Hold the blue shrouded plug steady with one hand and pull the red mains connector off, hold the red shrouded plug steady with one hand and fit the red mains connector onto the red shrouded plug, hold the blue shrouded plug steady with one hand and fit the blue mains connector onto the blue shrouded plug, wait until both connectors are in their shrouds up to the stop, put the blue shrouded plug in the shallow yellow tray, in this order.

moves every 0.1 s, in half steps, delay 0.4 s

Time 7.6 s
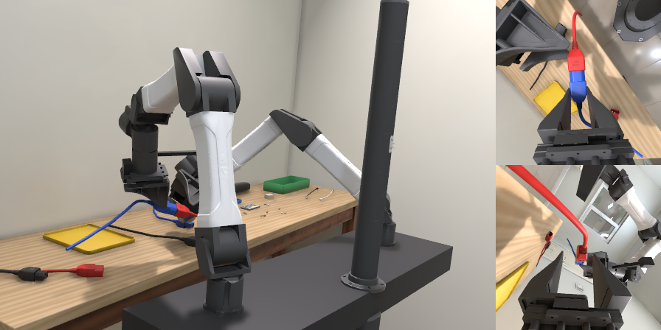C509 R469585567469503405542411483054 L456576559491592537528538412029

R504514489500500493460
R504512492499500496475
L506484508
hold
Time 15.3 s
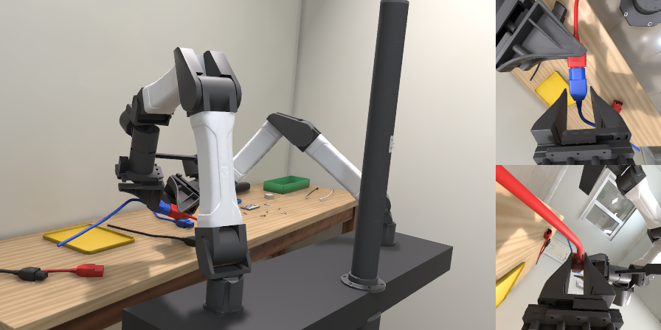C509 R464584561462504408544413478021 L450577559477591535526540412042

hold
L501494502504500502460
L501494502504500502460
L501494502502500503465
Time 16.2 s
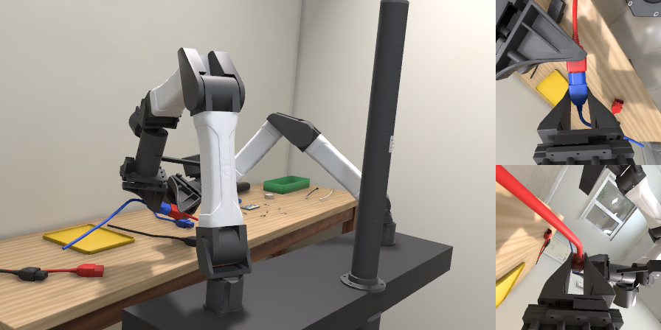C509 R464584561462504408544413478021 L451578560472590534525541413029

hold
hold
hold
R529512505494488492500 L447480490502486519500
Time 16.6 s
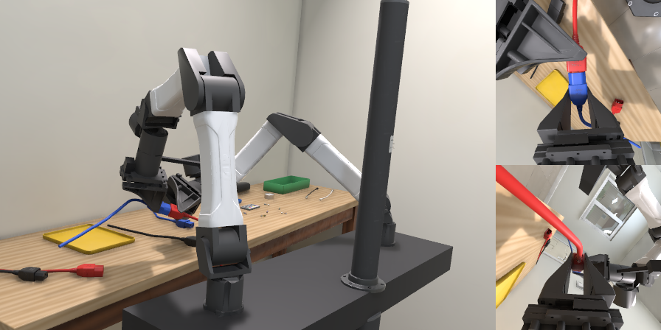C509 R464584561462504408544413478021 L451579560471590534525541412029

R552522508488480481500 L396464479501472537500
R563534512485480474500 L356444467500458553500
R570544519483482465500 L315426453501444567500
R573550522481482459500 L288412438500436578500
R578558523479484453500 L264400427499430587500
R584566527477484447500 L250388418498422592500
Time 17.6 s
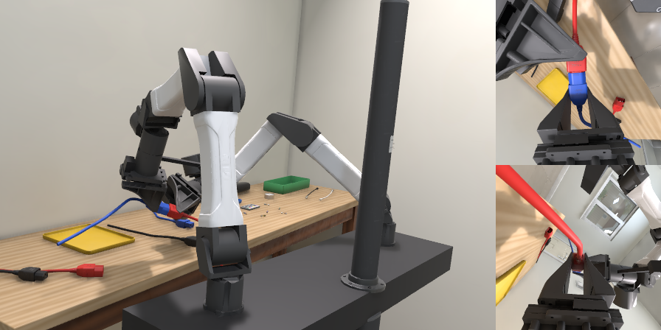C509 R464584562461504408543412478021 L447578559466589532525541413029

hold
hold
R599582527470482435500 L234370400500410598500
R603586529470484432500 L222362391500404601500
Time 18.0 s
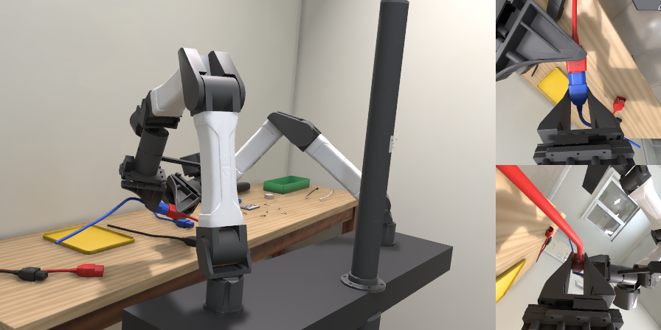C509 R463584562461504408544413477021 L446578558465588531526541413029

L222362391498404602500
R604586526 L229366393498408602500
R598578523471480439500 L250380408498418592500
R594572521473478442500 L272394420497426585500
R591570520473478445500 L275396424499426584500
R594574521 L268392421500424586500
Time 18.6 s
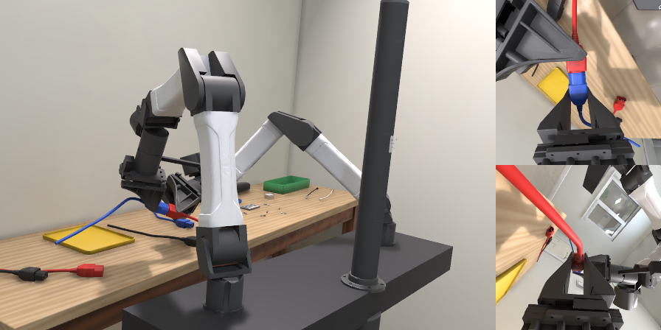C509 R463584562460504408543413477021 L446578558465588531525541413029

R600582524471480436500 L246380406498416592500
R604590526470480432500 L227366392497408601500
R605588528470480432500 L222364388498406602500
R602586528 L227366392
R598578526471480439500 L250378408501414593500
R595570522472478444500 L271390422503420583500
R593568522473478445500 L273392425504422580500
hold
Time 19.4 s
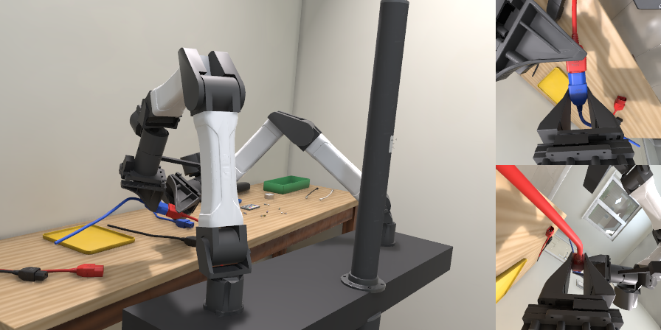C509 R463584562460504409544413477021 L446578559465588532525541412029

hold
R604584526470480435500 L236370400502408594500
R609594530468482429500 L209352381501396606500
R609594530468482429500 L205350376499396610500
R608590528 L215356382498400605500
R604580524470478435500 L246374400496414594500
R600570519472476441500 L274392416498426582500
R597568518472476444500 L278394421499426581500
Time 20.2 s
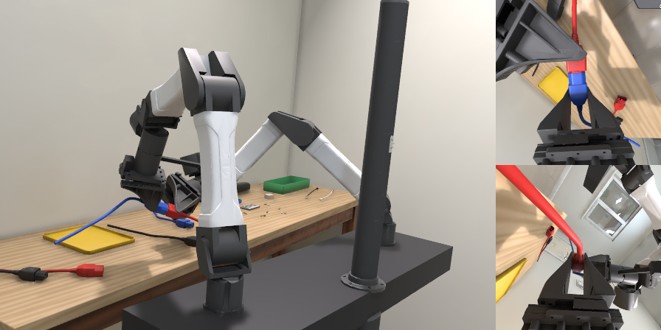C509 R463584562459504409543413476021 L445578559464588532525542413029

R599574520472476441500 L270390417501422583500
R605584525469478433500 L237370394498410595500
R613596529467480424500 L208352374495398608500
R612596530465480426500 L202348368497394611500
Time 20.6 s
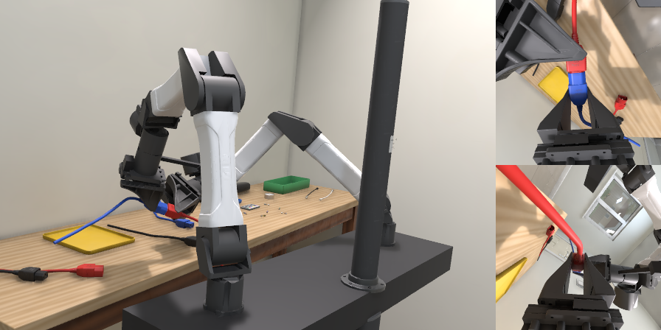C509 R463584562459504409544414476021 L446578559465588532524542412029

R612592530467480427500 L207350375499394607500
R604580526468478436500 L238368399502406594500
R595570522472476444500 L268388421505418582500
R594568521473476445500 L273392425505420579500
R595572522 L272392423
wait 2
R592562518475476451500 L294404436503432573500
R585550515478474459500 L324416451503446563500
R567538512484478469500 L363436466503460550500
R546526507489484479500 L404456480503472533500
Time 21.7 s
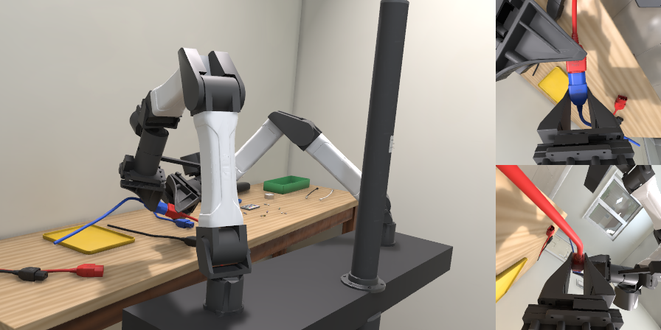C509 R463583562459504409544414476021 L446578559465588532524542413029

R526514505493492488500 L444472490503484518500
R511506501498498494500 L479486496502494506500
R507508502499498496500 L484488495502494506500
L481488495
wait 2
R500490497500500497500 L484488495503498500500
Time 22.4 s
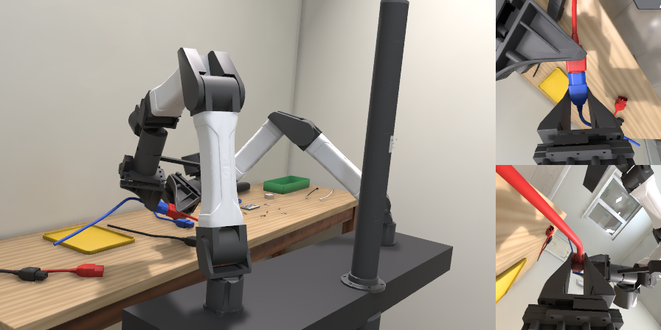C509 R462582562459504409546415475021 L448578560468588534523542412029

R494476489503504500500 L486488498505506496500
R485464487505510496500 L482486496505510491500
R479456486508514494500 L477482493507512490500
R477452483510516490500 L474480490509514485500
R475450481513516490500 L472480486511516484500
R473452481511518491500 L472480486509516483500
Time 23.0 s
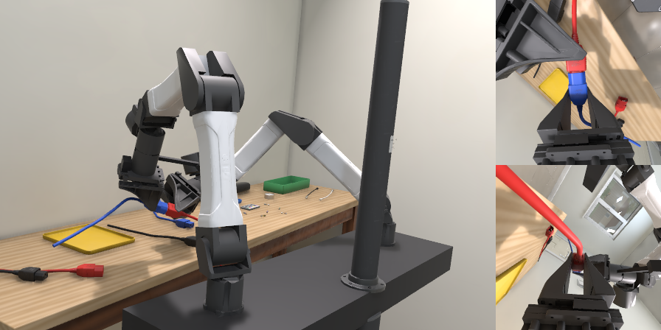C509 R462582561458506409545415474021 L448578560471589536521543412029

R473452481510516493500 L475482487508516484500
R478456484508514494500 L480486490507512487500
R486464488504508492500 L471486492508504494500
R517482487495498484500 L420478491505486516500
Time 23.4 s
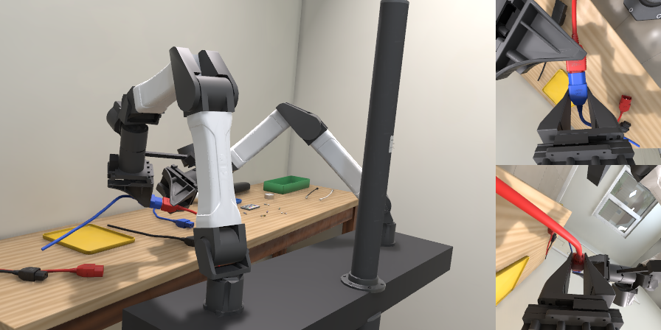C509 R460578558453513413535412467021 L445576558481589542517545412029

R552498485485486471500 L356466487505468542500
R579506482475476458500 L303448480506456564500
R603512474468468449500 L257430470508444582500
R618514473464464440500 L224414463509434594500
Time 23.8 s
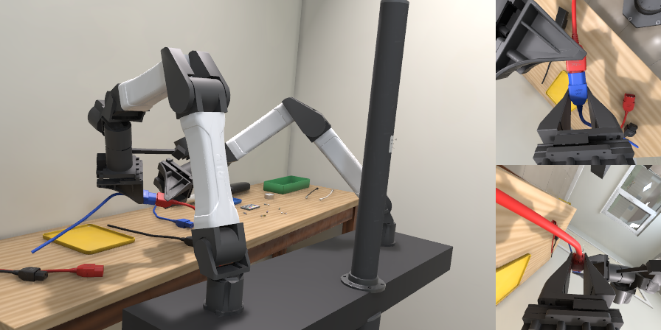C509 R457575555448521417526411462021 L442574556490588546513547413029

R629514474458460436500 L194400453511422603500
R639514474454458430500 L175388445510416611500
R621502470456462443500 L223378451514430597500
R565486483473478468500 L362418475507462555500
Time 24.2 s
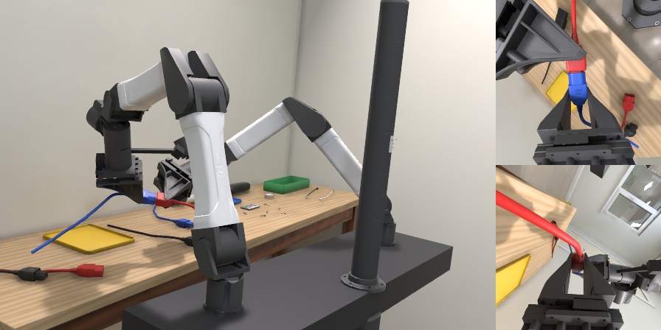C509 R457575555448521417523410462021 L440574554489588545513546412029

R532484493 L450460498504484525500
hold
R511492494495494496500 L489482506
L492484506503498508500
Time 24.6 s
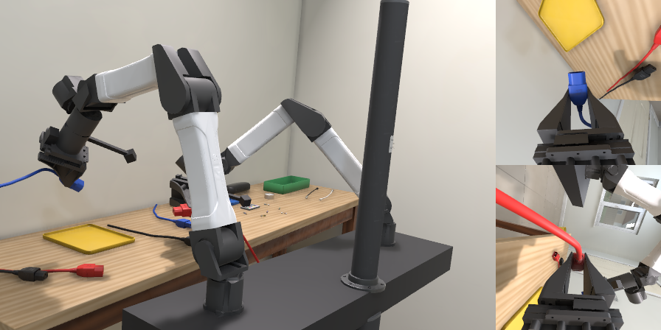C509 R472578552467518408501402480021 L401563546440572535520556420029

hold
R502492499
hold
hold
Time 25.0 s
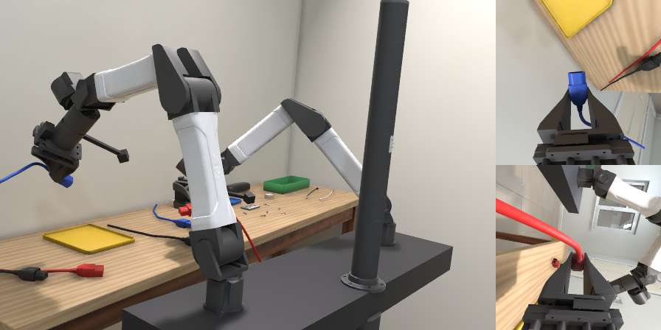C509 R476577552472515405495401485021 L395560545432566531520558421029

hold
hold
hold
hold
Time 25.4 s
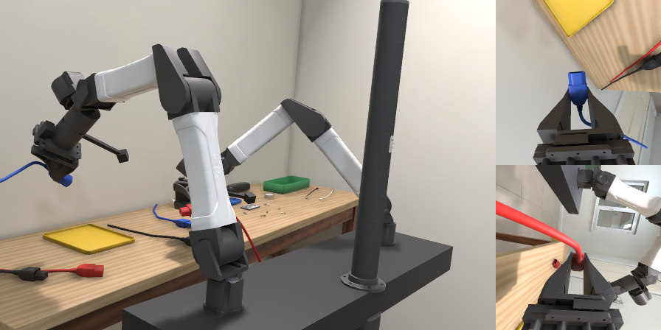C509 R477577552472515405495401485021 L395559545431565531520559421029

R502490509502502506500 L508490514500506500500
R501490522507506512500 L523492523496514495500
R501484537515510523500 L550496535487528487500
R499476551524514535500 L573500545479542479500
R494470555524514537500 L599514550471552469500
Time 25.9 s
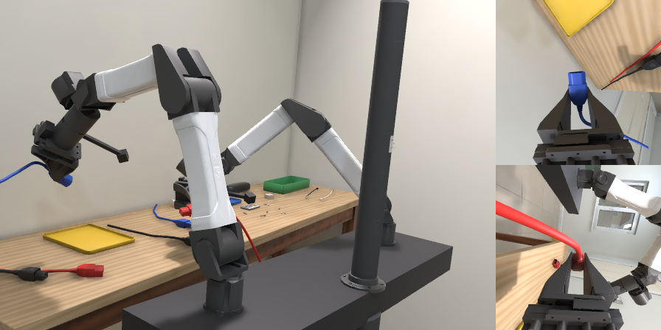C509 R477577552472515405495401485021 L395559545431565531520559421029

R494472545521512534500 L617528547466558463500
R496480528513508523500 L626548536464558457500
L625570528462556454500
L613594516461550452500
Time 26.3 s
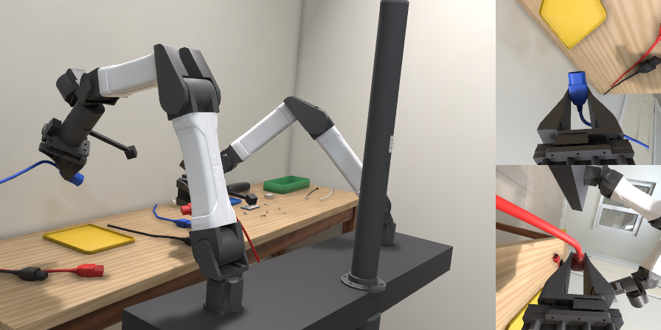C509 R476577557466519408503402478021 L402559549440572535513552416029

R499490506 L599620507458542452500
L585644493455532454500
L573658479455522459500
L552648475464514470500
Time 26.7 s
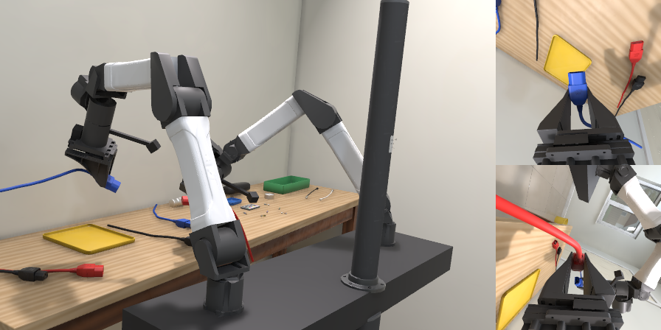C509 R476575562459522412515406470021 L420565555467588534496535406029

L533626480474508482500
L521600484483502491500
L516582485
L514564489
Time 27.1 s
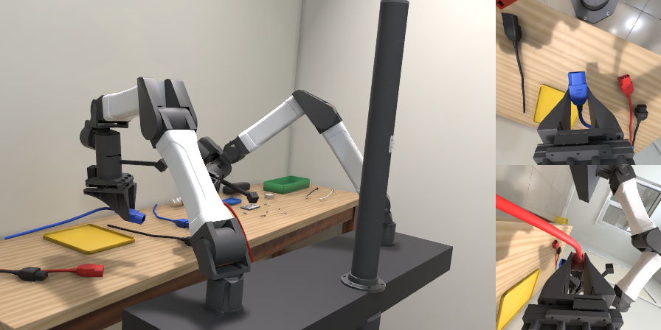C509 R476575562459522412515406469021 L438591555502599510480511403029

L511550491495498496525
hold
L506520495
L508514497497500500500
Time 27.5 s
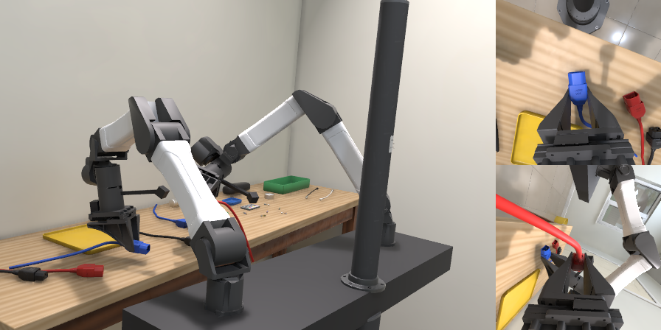C509 R476575562459522412515406469021 L441608553509600500478502402029

hold
hold
hold
L500488503501502502500
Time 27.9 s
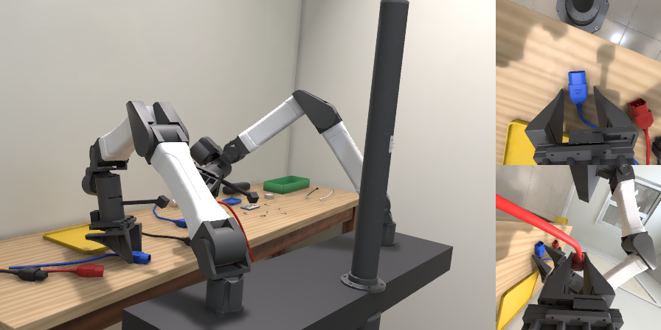C509 R476575562459522412515406469021 L442612552510599499479502402054

L492468506504502502500
L485446504506500501500
L476430495507496500500
L462430466506486498500
L444440434504476495500
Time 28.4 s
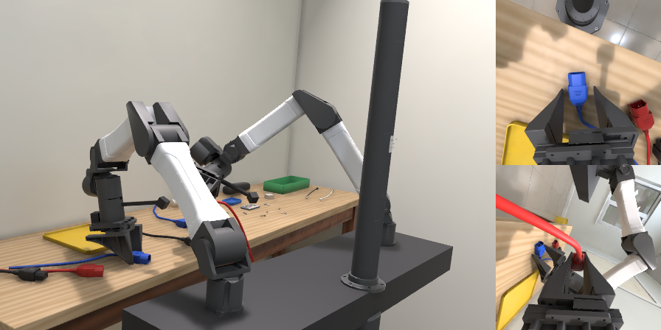C509 R476575562459522412515406469021 L442612552510599499479501402054

L426454411504466492500
L421468394501460489500
L424482395500460487500
L435490409501466489500
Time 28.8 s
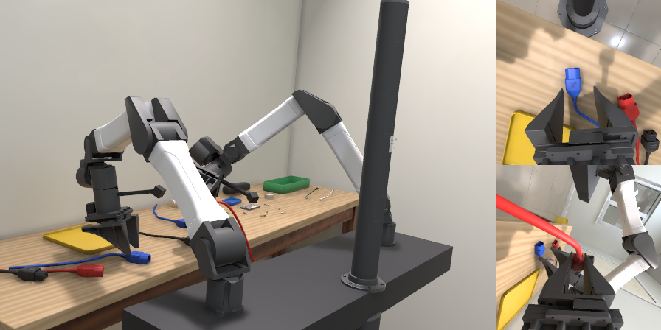C509 R476575562459522412515406469021 L440606549512599500481502402054

L454492437503476490500
L468496462504484495500
L484500482
hold
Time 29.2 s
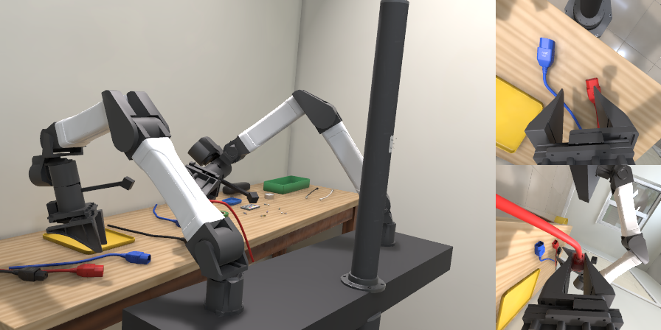C509 R476575562459522412515406469021 L425601533516599503503503400054

hold
hold
L503512500500500497500
L507524500498500497500
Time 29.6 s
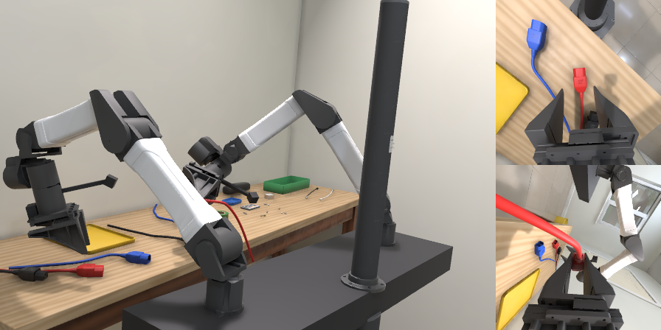C509 R476575562459522412515406469021 L419600524518598506514503401054

L511540501
L517556499
L520566500
L520568500
L516558501
L512544499498500497500
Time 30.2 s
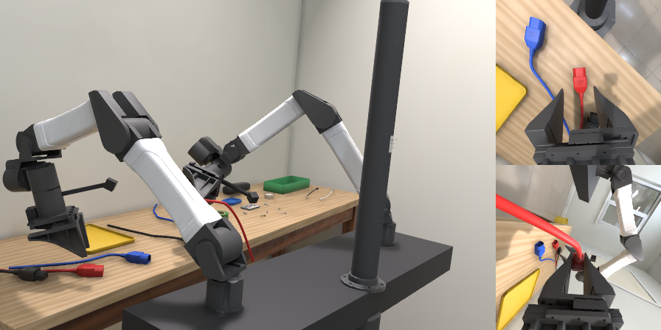C509 R476575562459522412515406469021 L419602524518598506514503401054

L509528498
L509520498
hold
L509514498498500497460
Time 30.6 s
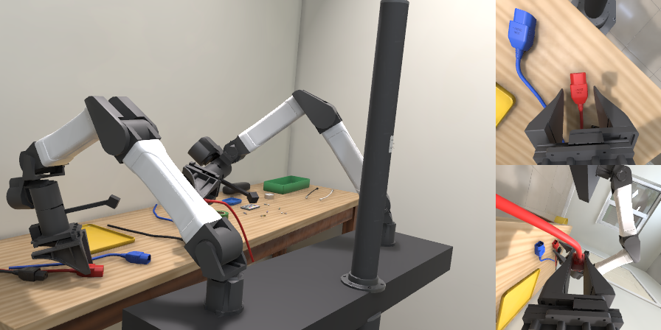C509 R476575562459522412515406469021 L421612524519598506514503401054

L509514498498500497460
L509514498498500497460
hold
hold
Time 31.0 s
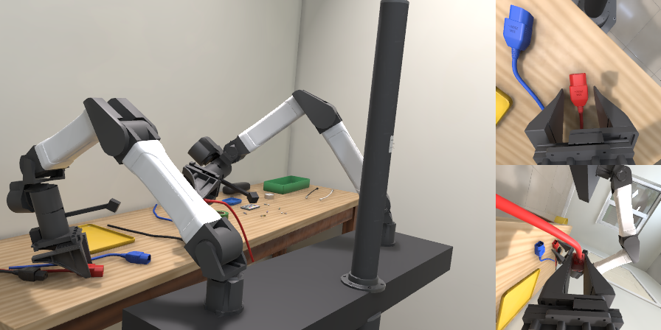C509 R476575562459522412515406469021 L421613524519598506514503401054

hold
L500490503500500500500
L495466506502500503500
L493440510505498506500
L492412516509498508500
L492378526515498516500
L498354540521498521500
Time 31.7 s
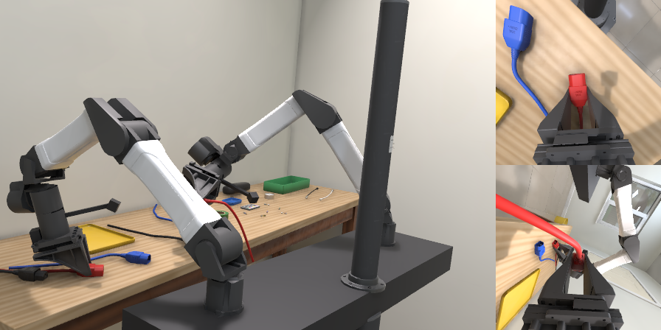C509 R476575562459522412515406469021 L421612524519598505514503401029

L521354560528496524500
L547368580534492522500
L582394596537490515500
L608422604535490506500
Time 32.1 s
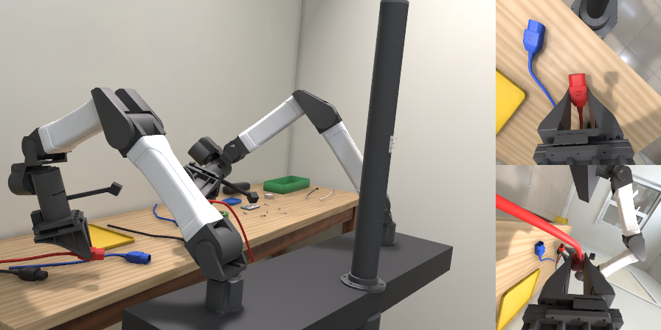C509 R476575562459522412515406469021 L421603525517598508515505401029

L623450604533492497500
L628468601528492491500
L611482579524494489500
L590488557518496491500
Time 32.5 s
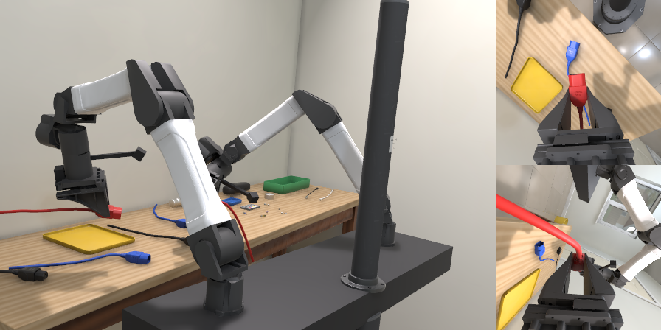C509 R476575562459522412515406469021 L429579540503596527517527405029

L558490533512498493500
L532488518
hold
hold
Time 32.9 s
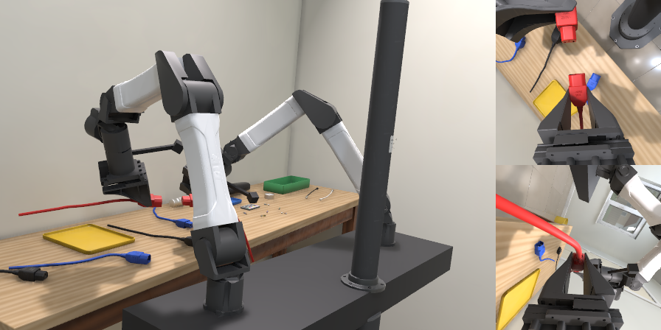C509 R476575562459522412515406469021 L449576555506591541524539411029

L505490504
hold
L506488505
R500490500499502498500 L513490510504502499500
R500488497494502492500 L523492513503504500500
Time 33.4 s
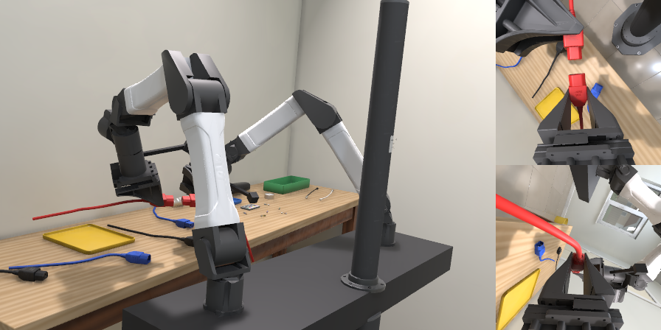C509 R476575562459522412515406469021 L454576558508590543526540412029

R502488499493502490500 L527492515503506500500
R500488500494502492500 L524492515503506500500
R502490499496500495500 L520492513
R501492502496500495500 L516492511503502500500
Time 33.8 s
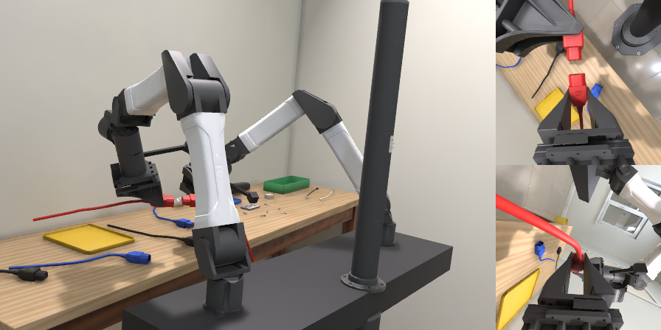C509 R476575562459522412515406469021 L454576558508590543526540412029

R502492499 L512492509503502500500
L510492507503502500500
R494492502498502501500 L518490507504504495500
R488492501501502504500 L529486505504506492500
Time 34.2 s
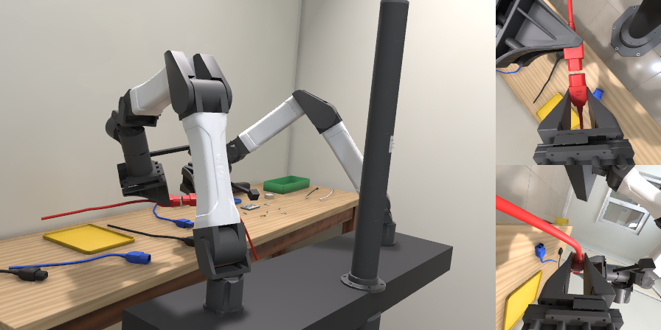C509 R476574562458522412509404472021 L458576560510590542523539411029

R484492502505504509500 L542484505505508486500
R478492504509504511500 L552484505504510482500
L554484504504512482500
L552484503
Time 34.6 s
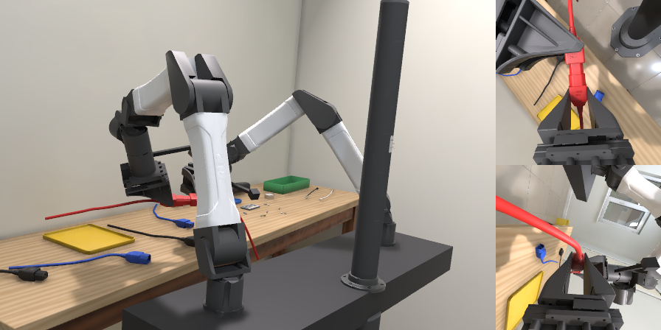C509 R476574561459522412507404473021 L460576561511590543523540411029

hold
hold
R454498503517512512500 L588472503506518468500
R430502501525518516500 L627458501508526451500
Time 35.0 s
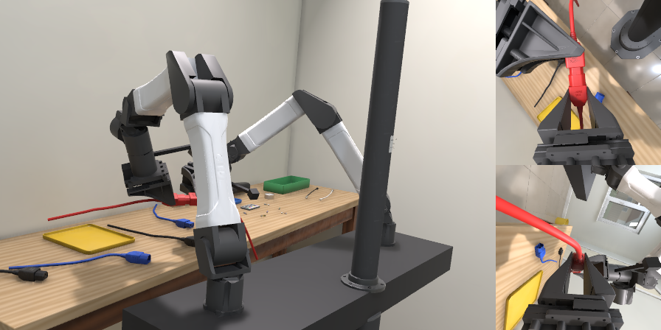C509 R475574561459522412508404472021 L461575561513589543522540411029

R410500504531522524500 L662442497511534436500
R392494507535524536500 L696428493513542422500
R379490513539528544500 L719416490513546412500
R368486518542532551500 L740406484512548400500
R356482523547538557500 L762394480511554390500
R346478526549540563500 L780382474511558380500
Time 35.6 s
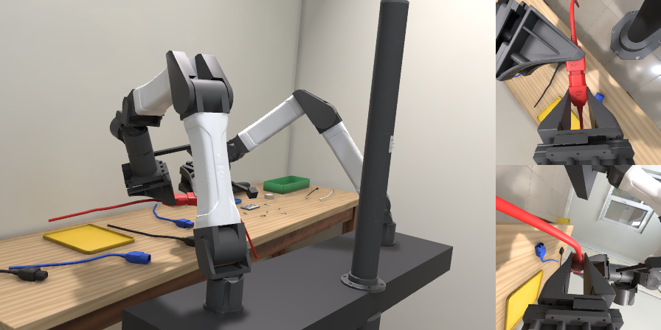C509 R474574560457524413506405470021 L462575562514589544523540411029

R347478527549540563500 L780382471510558381500
R352478528548540562500 L773386471509556384500
R373486522541534554500 L737408477507548401500
R399494517535526542500 L695434484506540422500
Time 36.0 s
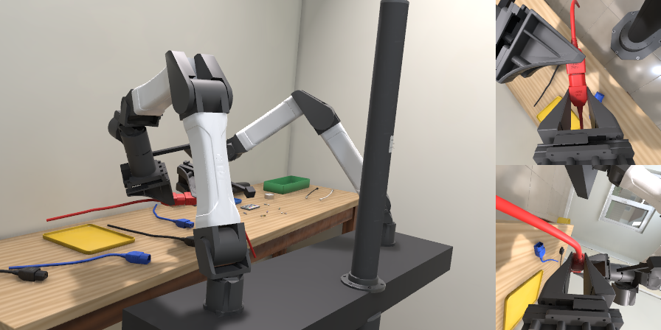C509 R472574560457525413506405469021 L463574562516588545523541412029

R429500509525518529500 L639458491504528446500
R458504505514510515500 L582478498502516470500
R487502500501502502500 L516492501501502494500
R512500496493496490500 L458502502499490516500
R516500495491494489500 L451502502499488518500
R514500495
R504500495495498494500 L480494507505496506500
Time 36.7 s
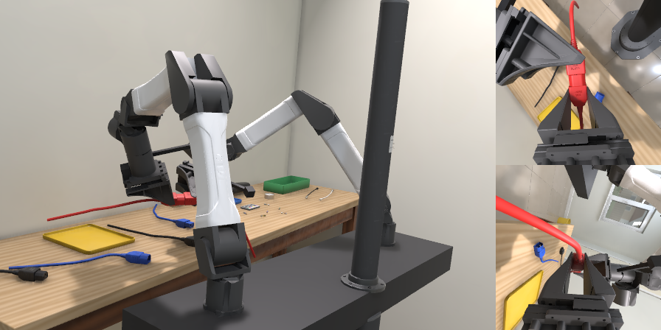C509 R472574560458525413505405470021 L462575561514589543522540411029

R495502494499500498500 L506490511506502498500
R494502495500500500500 L510488510506502498500
hold
hold
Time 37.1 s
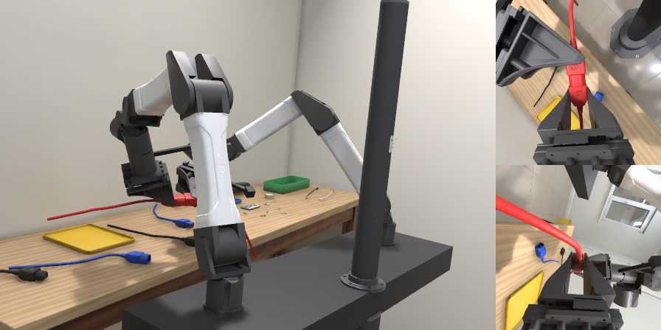C509 R473574560459525412505404471021 L460576560511590542523539411029

R500500500
hold
hold
hold
R499500498500500500533
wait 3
R500496503 L500492503504502499500
R501486512501500504500 L485496494500504500500
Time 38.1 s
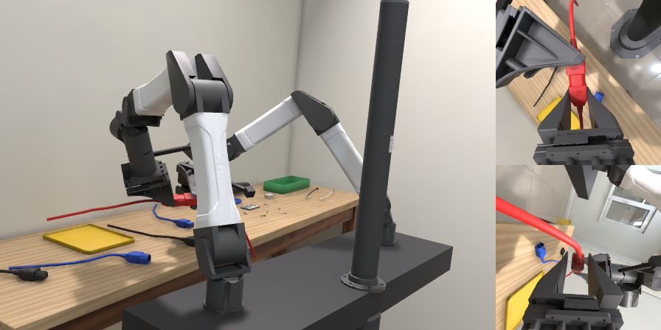C509 R473574560459525412505404471037 L461576561512590542523539411029

R505478524500500507500 L466502478494508502500
R510474545503502508500 L437512458486512501500
R508476570512508506500 L412524439478518501500
R498490592528516504500 L398536420473522501500
R486508609547524502500 L392548409472526499500
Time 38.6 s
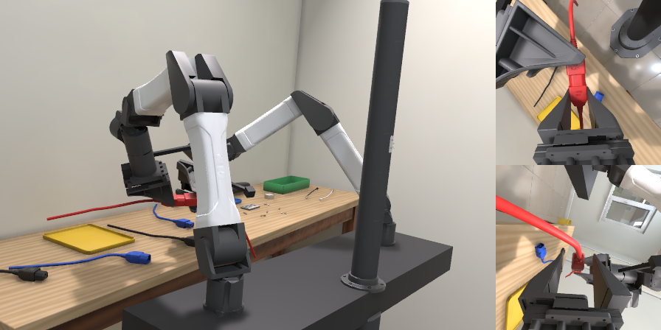C509 R473574560459525412504404471054 L460576560512590542522539411029

R476522620563530500500 L394560405470528498500
R470532624572534498500 L398574407470526498500
R463536629574538498500 L402584412472524496500
R461540633574538498500 L411590420475522497500
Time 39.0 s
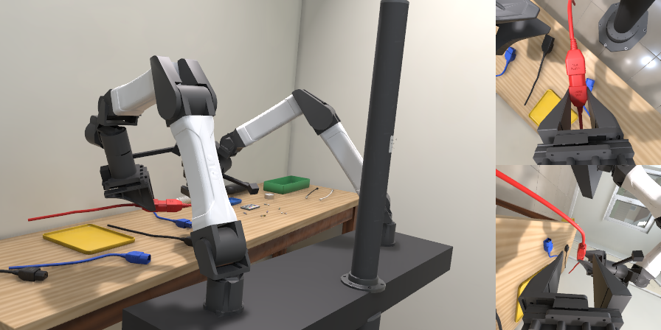C509 R475574570455530416503406465054 L448580550514594530512528405029

R462550635575538495500 L426590433479518499500
R462552635575536495500 L451584449483514498500
R460552629575536495500 L479574463489508496500
R461554623572534495500 L499566476492504493500
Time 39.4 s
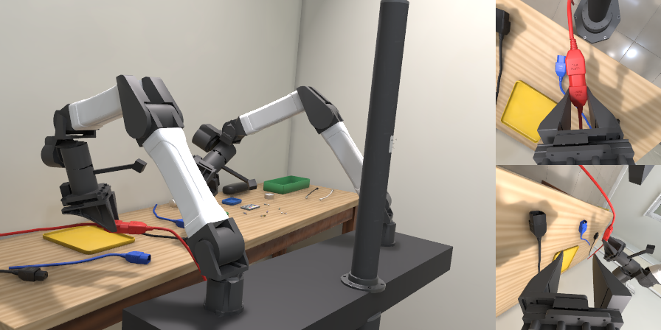C509 R470582590444559442491426433054 L430592535517598511497512401029

R467554618568534493500 L507552487495500494500
R474548601560530492500 L513538490496498495500
R479534571544520494500
R483518541529512498500 L508516491496498495525
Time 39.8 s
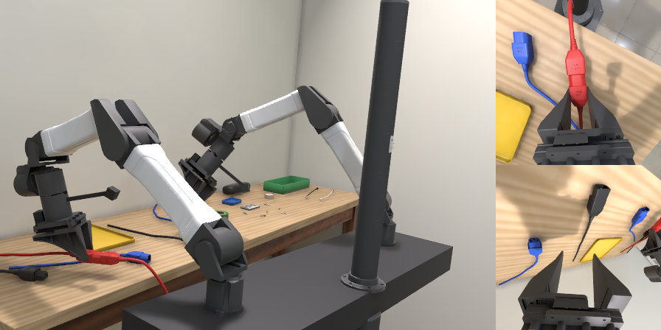C509 R466590608439576480474456414054 L420606526517598500488502401029

R486506521 L508512491496498495500
hold
hold
hold
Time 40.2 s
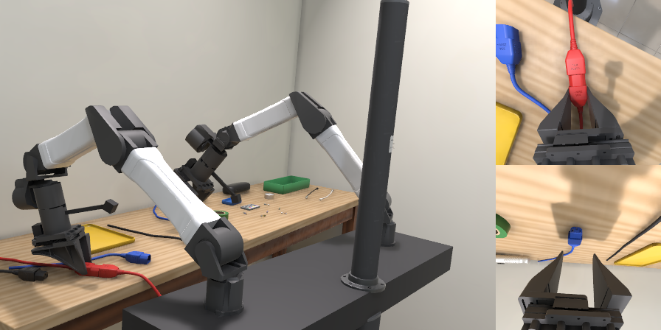C509 R462598629444579525454495412054 L420613525518598499487501401029

hold
R488508501500500503500 L499490498500500500500
R487516503498502504500 L492470506502500503500
R482530503498504504500 L495448516504500505500
R479542506500506503500 L501432527505500504500
